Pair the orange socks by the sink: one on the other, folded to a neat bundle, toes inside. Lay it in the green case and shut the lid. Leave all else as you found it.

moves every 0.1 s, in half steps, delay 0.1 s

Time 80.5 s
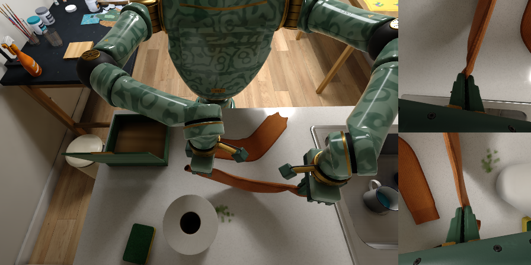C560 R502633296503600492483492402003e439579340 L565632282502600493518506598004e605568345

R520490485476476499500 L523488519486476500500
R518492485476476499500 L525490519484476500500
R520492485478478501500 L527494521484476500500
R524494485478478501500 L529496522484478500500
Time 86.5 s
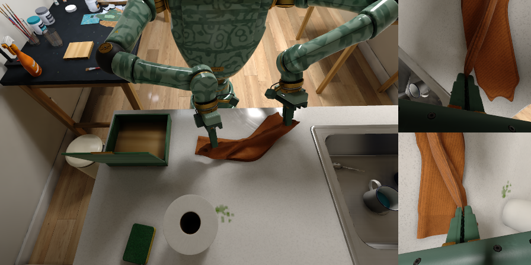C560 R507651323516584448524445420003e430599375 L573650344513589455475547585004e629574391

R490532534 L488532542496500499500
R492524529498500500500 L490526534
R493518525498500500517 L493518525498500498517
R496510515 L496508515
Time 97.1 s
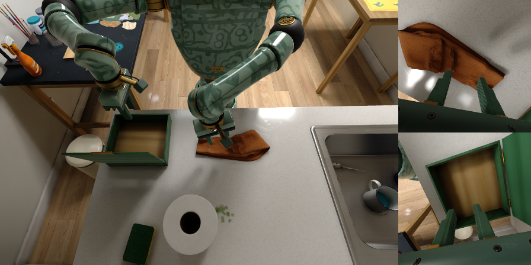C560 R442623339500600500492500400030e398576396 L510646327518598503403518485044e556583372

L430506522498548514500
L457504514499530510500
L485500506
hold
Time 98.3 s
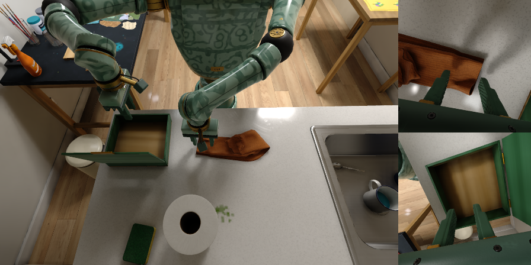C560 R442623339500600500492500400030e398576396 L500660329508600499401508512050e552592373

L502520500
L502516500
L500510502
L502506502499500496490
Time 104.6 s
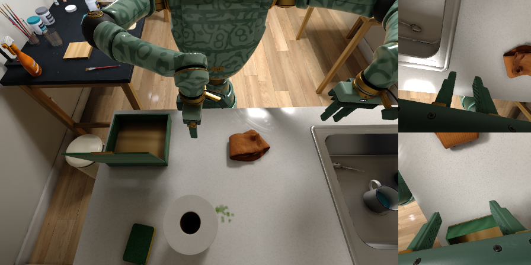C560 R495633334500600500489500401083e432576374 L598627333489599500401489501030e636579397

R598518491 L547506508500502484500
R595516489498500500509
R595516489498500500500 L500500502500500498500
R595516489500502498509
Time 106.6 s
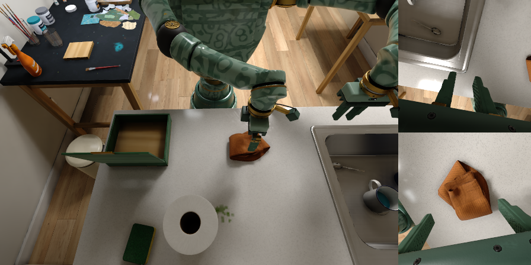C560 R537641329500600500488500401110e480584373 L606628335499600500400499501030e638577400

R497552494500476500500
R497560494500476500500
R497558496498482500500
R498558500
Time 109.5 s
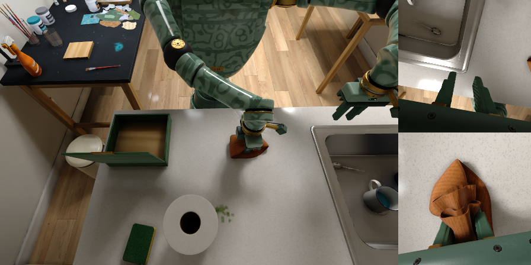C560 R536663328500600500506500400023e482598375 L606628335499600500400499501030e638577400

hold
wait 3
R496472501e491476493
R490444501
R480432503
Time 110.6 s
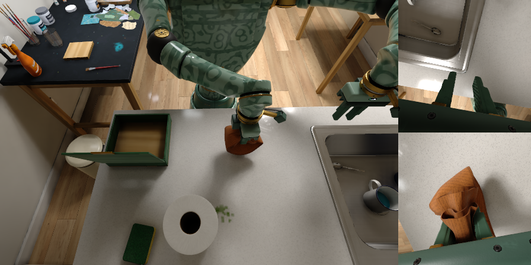C560 R529646328500600499506499400025e470587371 L606628335499600500400499501030e638578400

R418460509502502502500
R410478508
R404490509500504500500
R402496509
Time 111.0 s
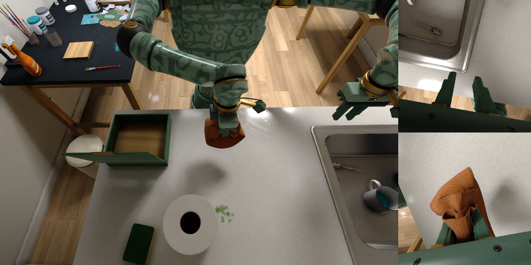C560 R512637330500600500505500400023e451581370 L606629335499600500400499501030e638578400

R408498507500504502500
R442500504
R480500503
hold
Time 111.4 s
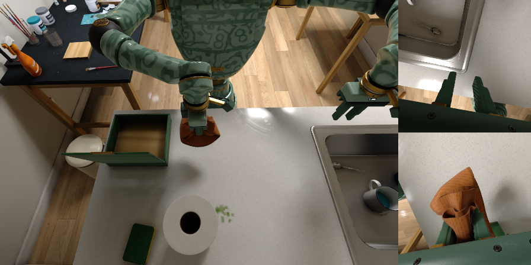C560 R494637331500600499502499400023e435581373 L606628335500600500400500501030e638578400

hold
R498500500
hold
hold
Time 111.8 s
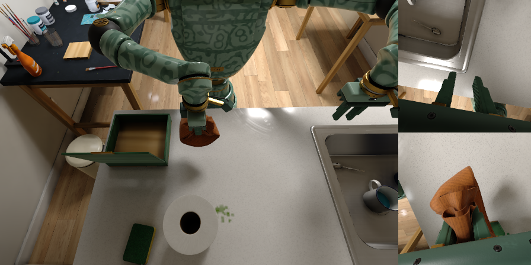C560 R494637331500600500502500400023e435581373 L606628335499600500400499501030e638578400

hold
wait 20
R456498504
R412498508
R394498510500502498500e414496536
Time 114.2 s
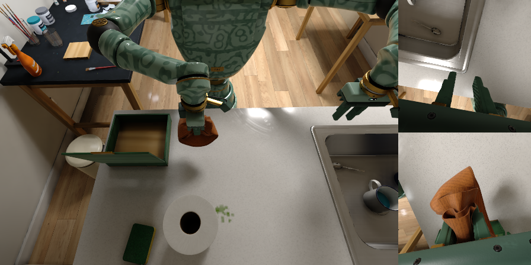C560 R491637331499600500502500400023e432581374 L606629335499600500400499501030e638578400

R396500510
R400498510500502500500
R400500510
R398500510502502502500
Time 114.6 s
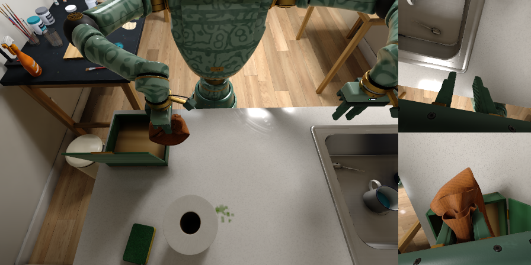C560 R468637333501600499501499400023e413581382 L606628335499600500400499501030e638578400

R402502509
R416512507500502500500
R434526505
R458542504
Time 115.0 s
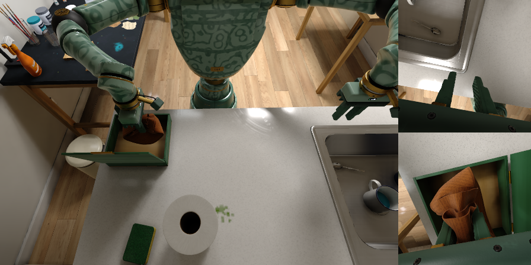C560 R447638335501600500499500400023e401583392 L606628335499600500400499501030e638578400

R478556501
R490566499
R498568500
R502554502
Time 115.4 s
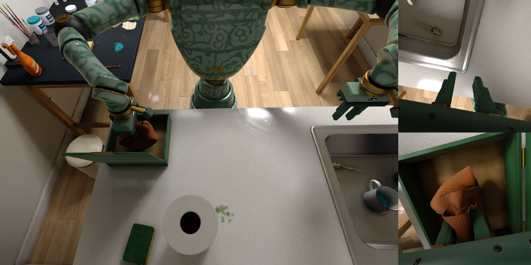C560 R440650336500600500499500400023e398590394 L606628335499600500400499501030e638578400

R502536502500500500540
R500518500500502500540
R500504500498500500540
R500498502498500500538
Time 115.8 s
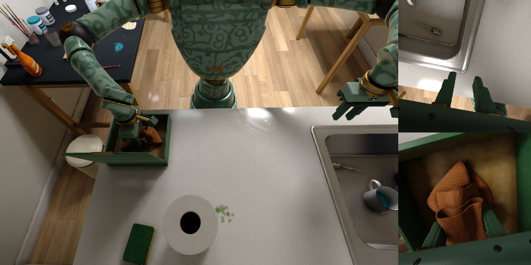C560 R440659336500600500499500400062e399594394 L606628335499600500400499501030e638578400

hold
hold
hold
hold
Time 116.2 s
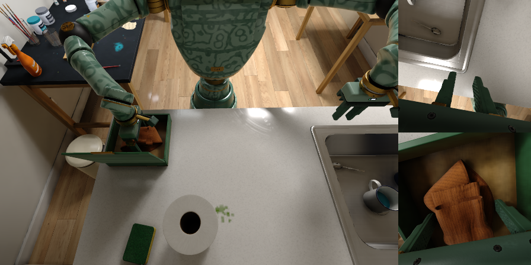C560 R440659336500600500499500400100e399594394 L606628335500600500400500501030e638578400

hold
hold
R502500500
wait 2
R500498502
hold
R500492502
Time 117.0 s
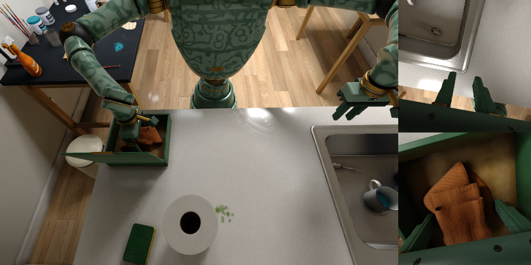C560 R441659336500600500499500400100e399594394 L606628335500600500400500501030e638578400

R500460502
R498426502
R498410500
R500408500500500500489
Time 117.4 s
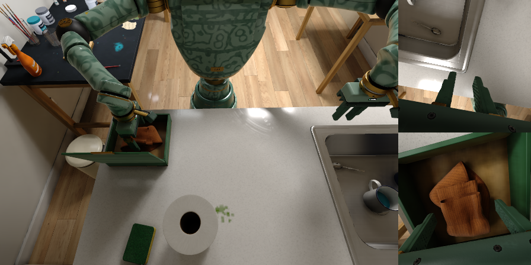C560 R441651336500600499499499400100e398590395 L606628335500600500400500501030e638578400

R501406494496500501500
R500402488492500501479
R500398486488500502500
R500398482486500500485
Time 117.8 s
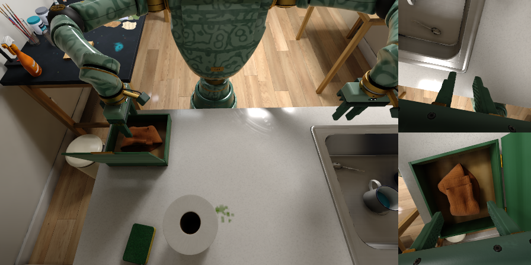C560 R441630334500600496499496400073e398581395 L606629335500600500400500501030e638578400

R499400478486500500500
R498406474486500500487
R499418464486500500500
R499432452486500502500
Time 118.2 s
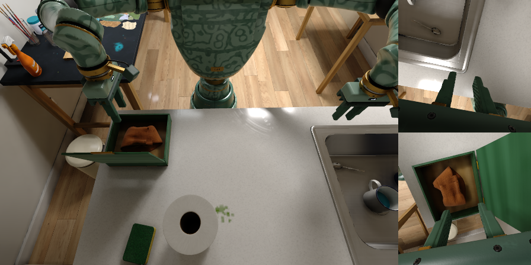C560 R440608329500599485498485401045e400572395 L606628335500600500400500501030e638578400

R500450443488500502500
R501464437492500499500
R500478427494500501500
R499486419492500501497e561494457
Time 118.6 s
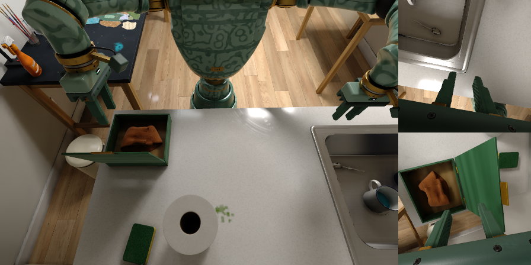C560 R440596317500597478499478403045e408567389 L606628335500600500400500501030e638578400

R498490413492500501500e573492458
R499494417492500501500
R499498450
hold
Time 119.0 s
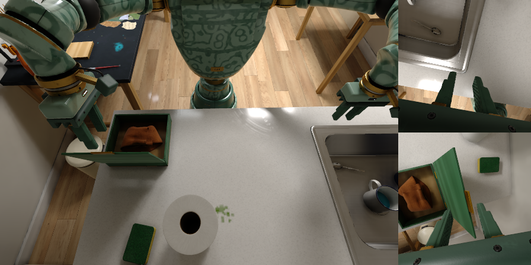C560 R440593299500597474499474403042e425565379 L606629335500600500400500501030e638578400

hold
hold
hold
hold
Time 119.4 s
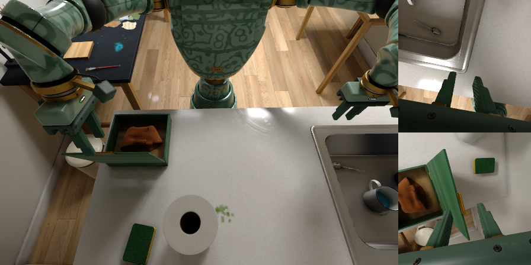C560 R440593297500596473499473404042e427565379 L606628335500600500400500501030e638578400

hold
hold
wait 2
R499524496500500500497
R497548492
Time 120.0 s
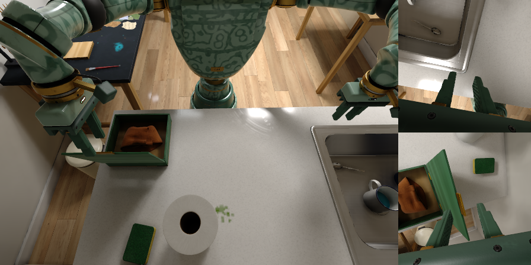C560 R440593297499596473499473404042e427566379 L606628335499600500400499501030e638578400

R495554495500500500497
R498544502498500498495
R500520526
R499496551496500501500 L500498502
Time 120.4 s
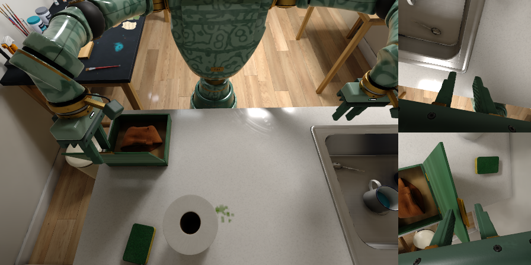C560 R440604296500596472499472404034e423572379 L606629335499600500400499501030e638578400

R499488567494500501500
R500492573494500501500
R500500577494500499500
R499510583492498499507
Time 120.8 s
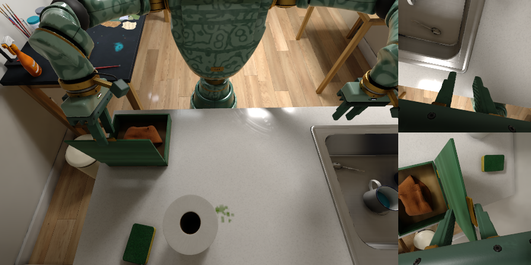C560 R440603309499595468499468405035e408572387 L606628335499600500400499501030e638578400

R500522589490498499500
R500532591490500499511
R500546587492500499500
R499558581492500501518e452524565
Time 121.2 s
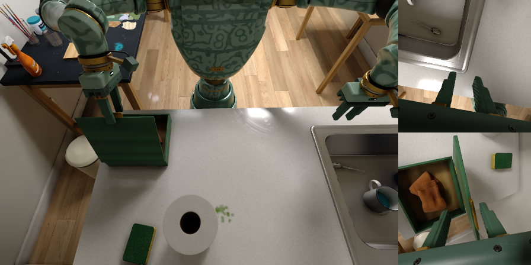C560 R440608327500592460499460408051e394576401 L606628335499600500400499501030e638578400

R500570571492500501500
R502576560492500499524
R500582544492500499500
R500580530494500499510
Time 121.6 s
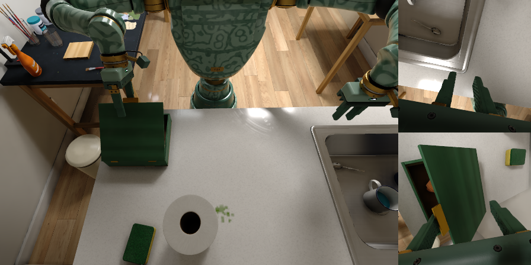C560 R440623343499588453499453412092e385583414 L606628335499600500400499501030e638578400

R500570518496500499500
R501558510
R501542506
R499530504
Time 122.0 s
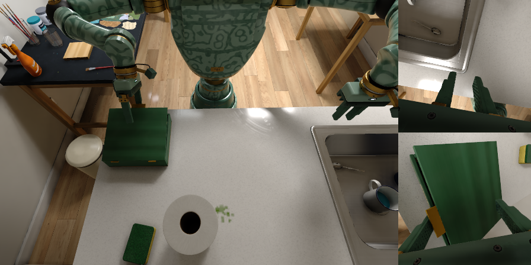C560 R440638347500586450499450414103e383589419 L606628335499600500400499501030e638578400

R499520504
R500516502
R500512502
R500510500
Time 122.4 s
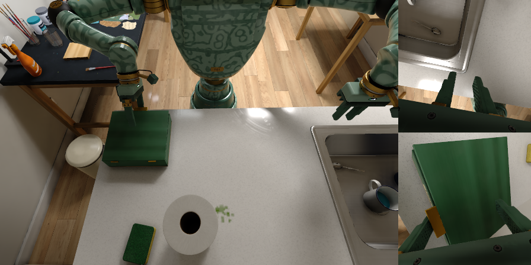C560 R440644348500586450499450414103e383591419 L606628335500600500400500501030e638578400

R500508500
R500508500
R500510500
R500510502
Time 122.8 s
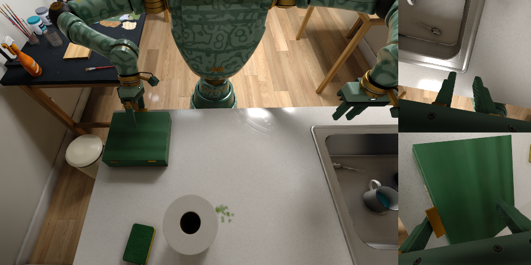C560 R440646348500586450499450414103e383592419 L606628335500600500400500501030e638578400

R500508502
R500508502
R500510500
R500510500
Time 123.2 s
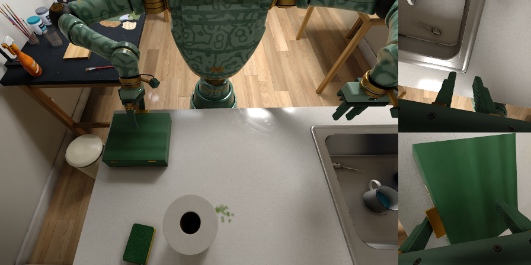C560 R440648348500586450499450414102e383593419 L606628335499600500400500501030e638578400

hold
R500500502
hold
hold
R499494522
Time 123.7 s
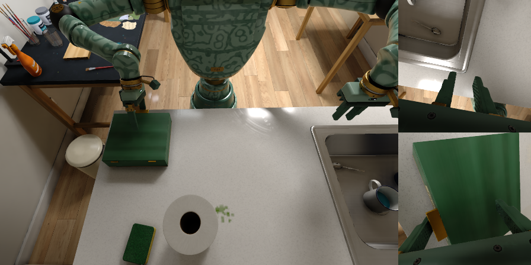C560 R440650348500587450499450413102e383593419 L606628335499600500400500501030e638578400

R500486540
R500472542506500501500
R501458534514500500500
R501440522520500499500
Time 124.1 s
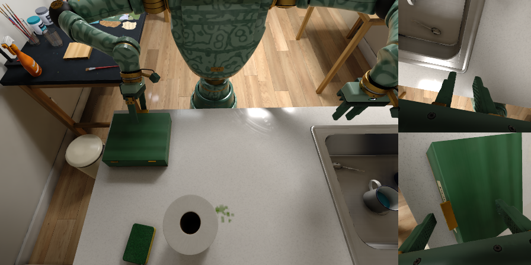C560 R440647355500587451499451413102e381592423 L606628335499600500400500501030e638578400

R500422516526500500500
R500412514530500500500e512454470
R502418512528500500500e512454470
R501448508518500502500
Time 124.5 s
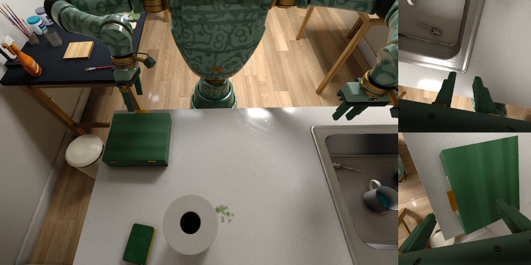C560 R440631359500595468499468405102e382585420 L606628335500600500400500501030e638578400

hold
R500496500
hold
hold
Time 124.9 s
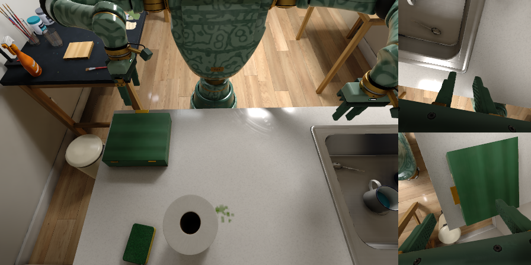C560 R440624360499597476499476403102e384581417 L606628335500600500400500501030e638578400

hold
hold
hold
hold
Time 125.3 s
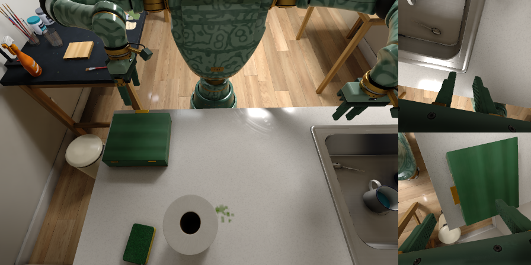C560 R440624360499597476499476403102e384581417 L606628335499600500400500501030e638578400

hold
hold
hold
hold
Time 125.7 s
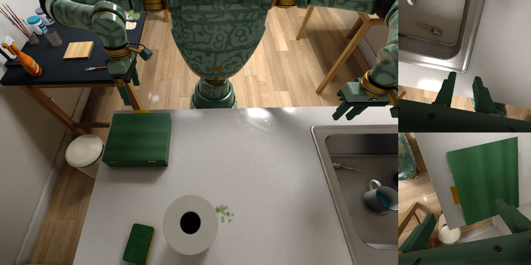C560 R440624360499597476499476403102e384581417 L606628335500600500400500501030e638578400

done
